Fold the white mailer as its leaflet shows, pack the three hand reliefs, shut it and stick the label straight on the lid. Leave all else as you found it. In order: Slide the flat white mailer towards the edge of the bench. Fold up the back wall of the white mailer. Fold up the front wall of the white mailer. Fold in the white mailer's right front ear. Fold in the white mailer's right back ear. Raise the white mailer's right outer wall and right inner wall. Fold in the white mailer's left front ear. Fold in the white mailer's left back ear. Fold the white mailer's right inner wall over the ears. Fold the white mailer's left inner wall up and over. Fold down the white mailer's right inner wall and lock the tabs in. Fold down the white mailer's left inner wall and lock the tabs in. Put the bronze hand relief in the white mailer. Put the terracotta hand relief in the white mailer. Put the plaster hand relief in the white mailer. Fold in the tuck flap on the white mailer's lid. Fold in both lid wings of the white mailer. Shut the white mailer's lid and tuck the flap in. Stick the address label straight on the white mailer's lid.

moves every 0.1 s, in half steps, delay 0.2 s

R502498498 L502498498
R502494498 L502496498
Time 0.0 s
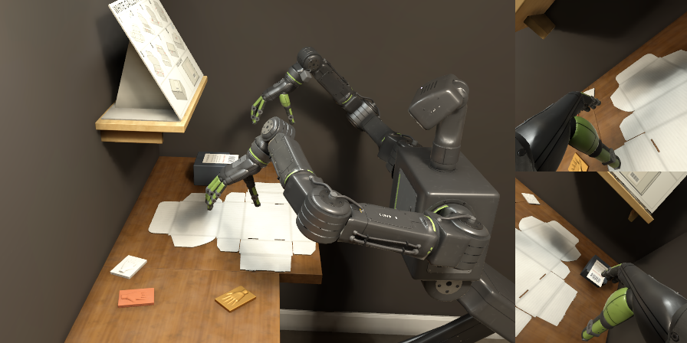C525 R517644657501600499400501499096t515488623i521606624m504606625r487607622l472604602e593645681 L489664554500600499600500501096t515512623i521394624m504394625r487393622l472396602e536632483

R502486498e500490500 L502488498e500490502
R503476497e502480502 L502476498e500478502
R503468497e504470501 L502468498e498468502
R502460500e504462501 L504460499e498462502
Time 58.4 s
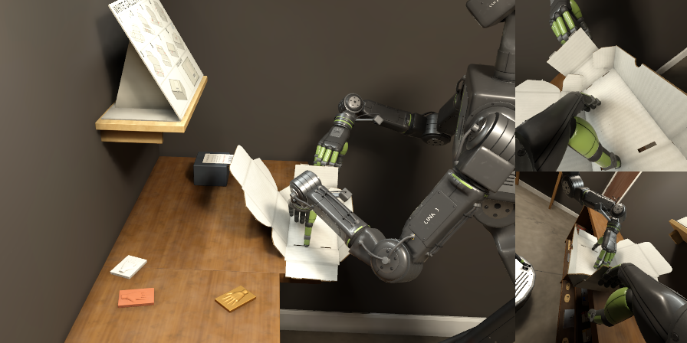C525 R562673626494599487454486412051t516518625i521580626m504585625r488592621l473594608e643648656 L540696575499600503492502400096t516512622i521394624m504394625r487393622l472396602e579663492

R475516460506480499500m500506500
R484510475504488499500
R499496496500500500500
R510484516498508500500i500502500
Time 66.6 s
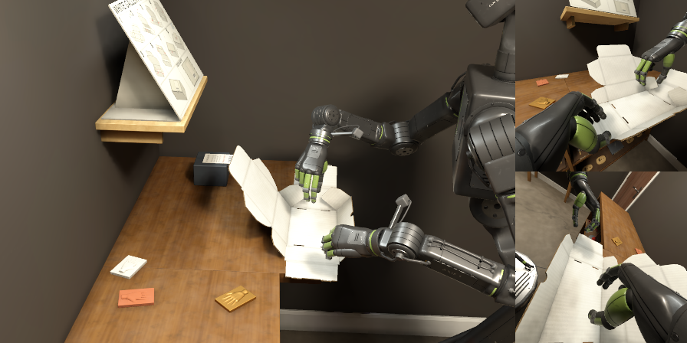C525 R546679591501600499459500409050t515515624i524579625m506579625r490540566l478539559e618653640 L560682533496573568597518486026t515473624i521432625m504431625r488430622l472428610e657661467

R499544494 L521528493509480494500e536478507
hold
L500500500
hold
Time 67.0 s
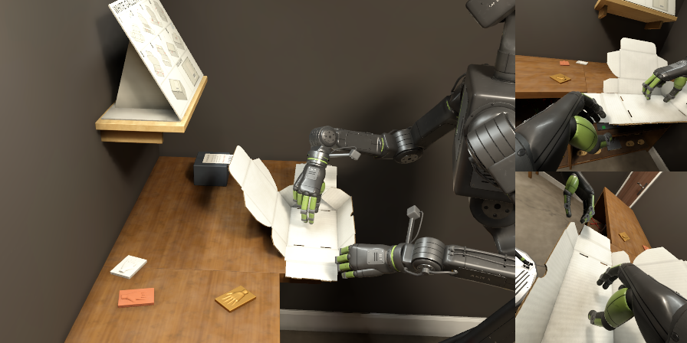C525 R545690588500600499459500409050t515514624i524579625m506579625r490540566l478539559e620655638 L565689532486567573599512507030t515475625i521431625m504430626r488430622l472428610e665656468

hold
hold
hold
R502496502
hold
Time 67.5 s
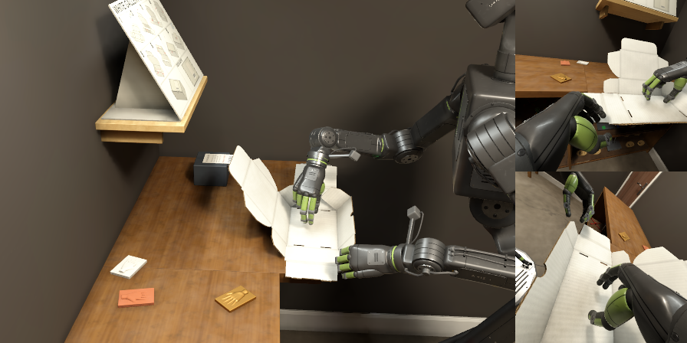C525 R545690588500600499459500409050t515514624i524579625m506579625r490540566l478539559e620655638 L565689532487567573599512507030t515475625i521431625m504430626r488430622l472428610e665656468

hold
hold
R500526500
R500548500 L502500502e496498491
R502542500 L503500505e494500489
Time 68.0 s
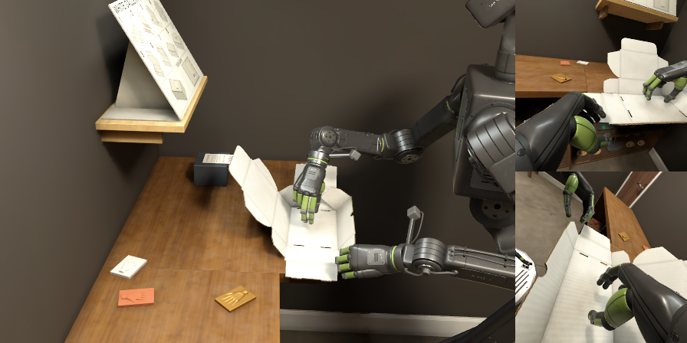C525 R545690589500600499459499409050t515514624i524579625m506579625r490540566l478539559e620656638 L565689532487567573599512507030t515475625i521431625m504430626r488430622l472428610e665656468

R500524502 L502498512e494504499
R503526503i500502500 L498498541498500500500e494516528
L490500568e486528548
Ri500503501 L451500559498500500500e446544534
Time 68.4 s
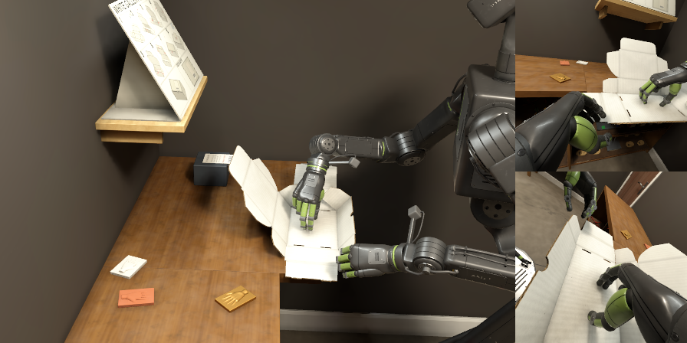C525 R545695588499600499459499409050t515513624i524577625m506579625r490540566l478539559e621657637 L566689534486567573599513507030t515475625i521431625m504430626r488430622l472428610e664658469

Rt500502501i500503501m500501501 L416498538496502501500e400554501
Ri500503501 L414498528496506501500e379546477
L431498533494512501500e381530470
L455498548492520502500t500499499
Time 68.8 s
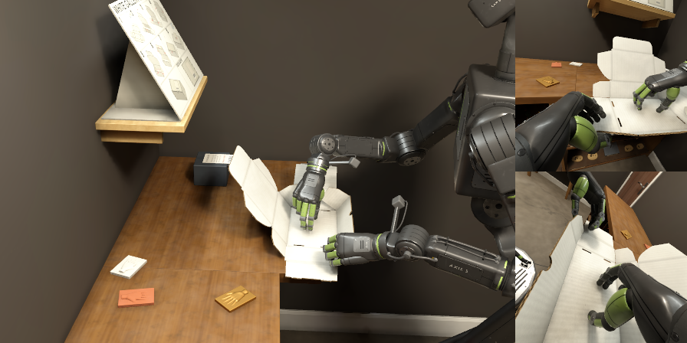C525 R545695588499600499459499409050t515514624i524578625m506579625r490540566l478539559e621657637 L554689545487569572599514505031t515477625i521431625m504430626r488430622l472428610e646668471

Rt500502500i500505500 L478498562492522502500t500498499
Rt499503500 L502498569493516504500e462516531
Rm500502500 L520498567495506503500e487512537
Ri499505501m500502501 L530500555495500503500e504506528
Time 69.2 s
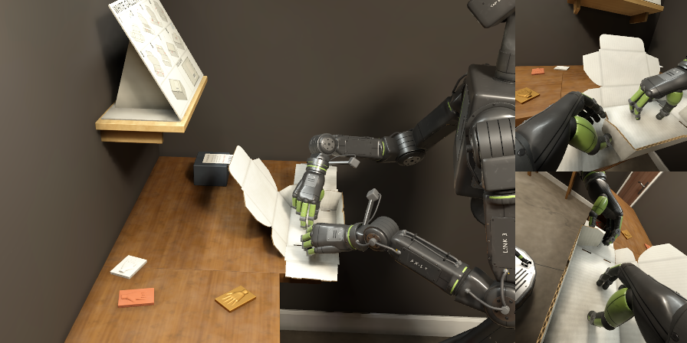C525 R545695588500600499459499409050t515513624i524577625m506578625r490540566l478539559e621657637 L547688556495572569598515491030t514476624i521431625m504430626r488430622l472428610e629672472

Rt499503500i499505501 L533502538e512502518
Rm499502501 L532508524496498501500e513500505
L525512513496500501500t502501501e507498494
L502502500t502502501e492498490
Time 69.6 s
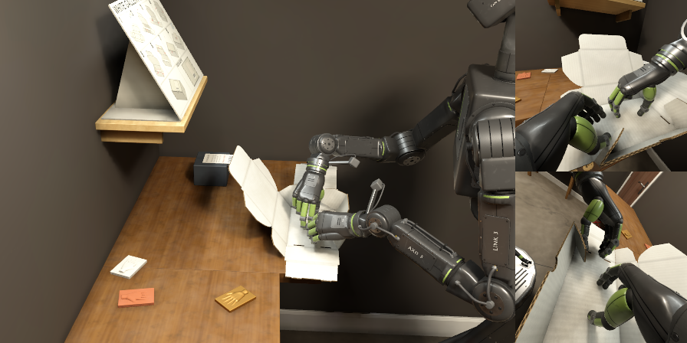C525 R545695588499600499459499409050t515514624i524579625m506579625r490540566l478539559e621657637 L554689567494575566598517489029t514474624i521431625m504430626r488430622l472428610e630673476

Ri500505500 L477490487500500500500e476498485
L459490472502498500500t500502500e466496473
L452496457505496497500
Rm500501501 L461502441511494494500t499501500
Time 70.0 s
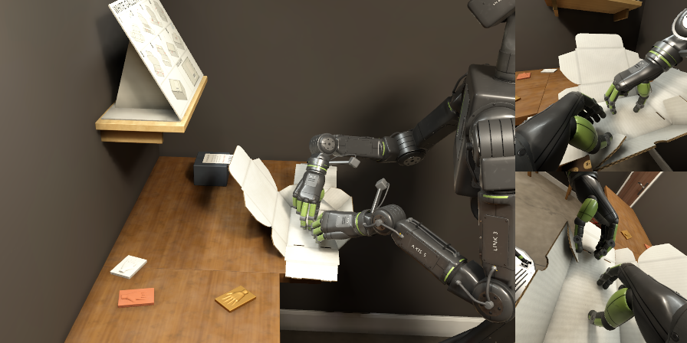C525 R545695589499600499460499409051t515514624i523579625m506580625r490540566l478539559e621656637 L553688565494575565598517489030t516475625i521431625m504430626r488430622l472428610e626672472

L473504428515492493500t499500500
L482504424515488493500
L481502428512486491500
Rt499503501i501505501 L458502435506482491500
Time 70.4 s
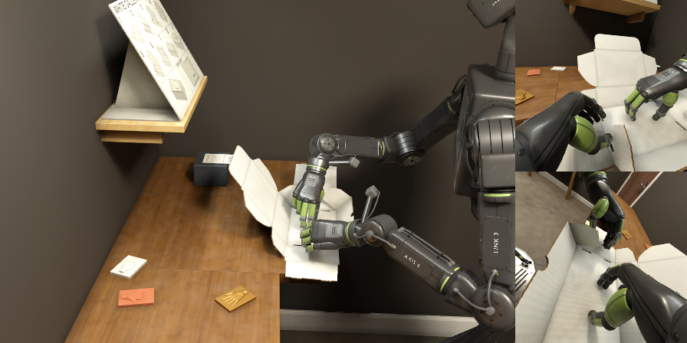C525 R545695588499600499460499409051t515514624i523579625m506579625r490540566l478539559e621657637 L546689552493570571599514496031t515476624i521431625m504430626r488430622l472428610e626667459

L430502447498480492500
L406504471494484491500
Rt499503500 L392504494494488489500
Rm500501500 L401502507492490490500e411508535
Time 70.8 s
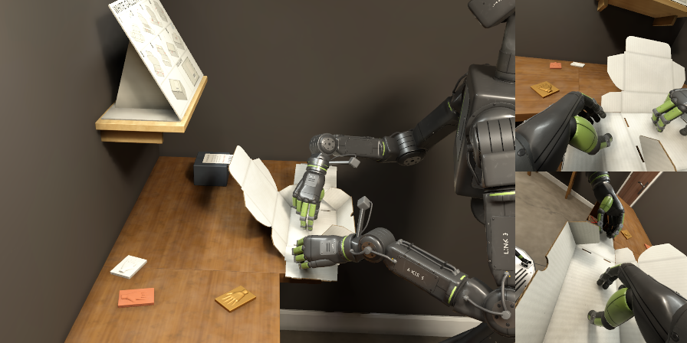C525 R545695588499600499459499409051t515514625i524579626m506580626r490540566l478539559e621656637 L535689539488568572599507509031t515476624i521431625m504430626r488430622l472428610e620667457

L422500519490492492500e427508542
Ri500505500 L465498546490490490500e456518564
Rt498503499 L508496568489490488500e489524582
L554492550490490490500e527522560
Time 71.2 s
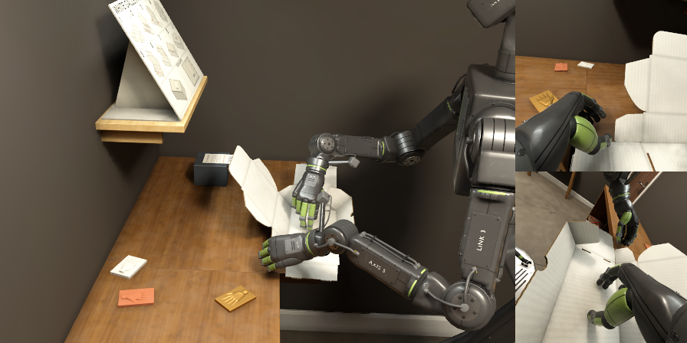C525 R545695588500600499459499409051t516514625i524579626m506580625r490540566l478539559e621657637 L516690541488573567599501516031t515476624i521431625m504430626r488430622l472428610e604669467

Rt497503499 L584492521490490490500e554516525
R504526501 L588494510489496488500
L573494515489504488500
L544496534486510484500
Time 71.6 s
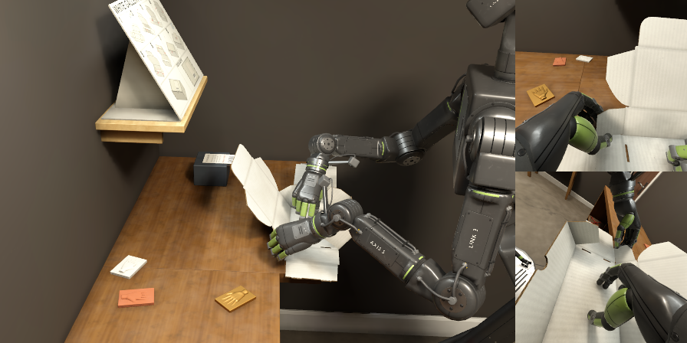C525 R545695589499600499459499409051t516514624i524580625m506580625r490540566l478539559e621657637 L529688549490579560597494524031t515476624i521429626m504430626r488430622l472428610e612673476

Rt497504500 L519494553485510479500i500503500e442500543
L498496568483504477500e409490554
Rt497504501i499505500m500500501 L487498572481496477500i500502500e400482566
L477500564479492480500e409474570
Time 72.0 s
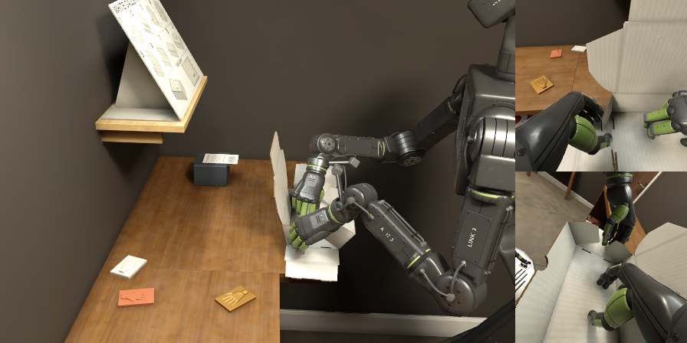C525 R545695588499600499459499409051t515514624i524579625m506580625r490540566l478539559e621657637 L538687557504585552597484520031t515476624i521431626m504430626r488430622l472428610e602672485

L470502553480490482500i500501499e420468568
Ri500501500 L469508539484490483500e432466553
Rt499505500i500499500m500499500r500500499 L475512526486492484500i500499500e444470534
Rt500509499i500496500m500496499r500500497l501501498 L491500504492496490500e463480508
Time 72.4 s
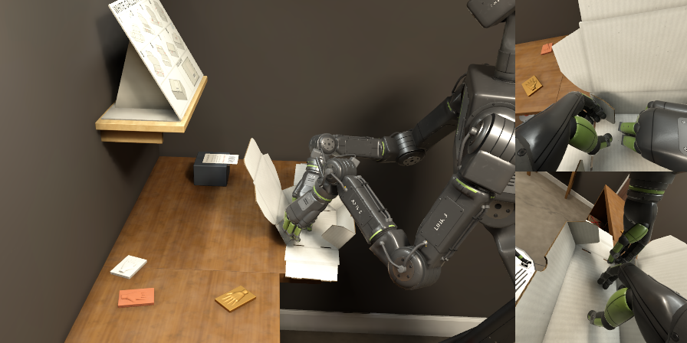C525 R545695588500600500459499409053t515514625i523583625m506579625r490540566l478539559e621656637 L533688570514591539592474530029t515476624i521433625m504430626r488430622l472428610e584666498

Rt500510499i500495500 L509486484498498498500i500498501e488494482
Rr500500497l501500497 L525486464506502509500i500498500
Rt499509499r500500497l500500498 L531494444516506517500i500498500
Rt499508499r500500497l500500498 L521504426531512530500i500498500
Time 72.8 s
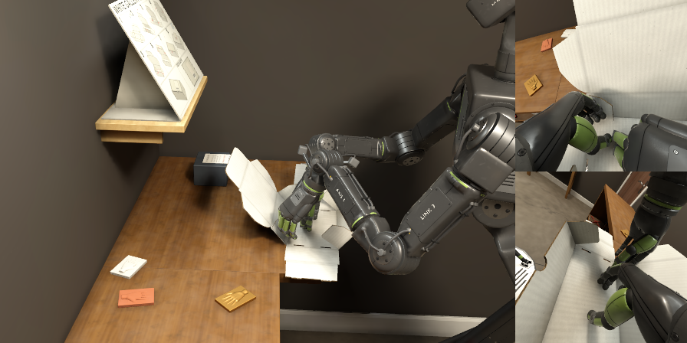C525 R544695589500600499459499409051t516514625i524583625m506576624r490540564l479540557e621656637 L533688569517592535589471534030t515476624i521432625m504431626r488430622l472428610e581665495

Rt499506499i500496500m500501500r500500497l500500498 L508508414542520542500i500499501
Rr500501498l500501498 L501510416542524544500e584476325
Rt499505500m500502501 L495510427539524539500i500501500e569456353
Rt499506500 L493510436534522536500e560452385
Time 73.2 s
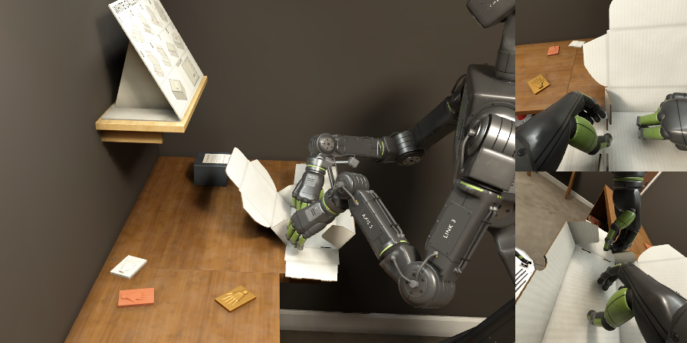C525 R544695588500600499459499409052t516513624i524583625m506576624r490540560l479540555e621656637 L537688554500583556598488518031t515476624i521430626m504431626r488430622l472428610e598665462

Rt499508500m500500501 L496506462521514522500
hold
Ri500497500r500501499
Rt499508500
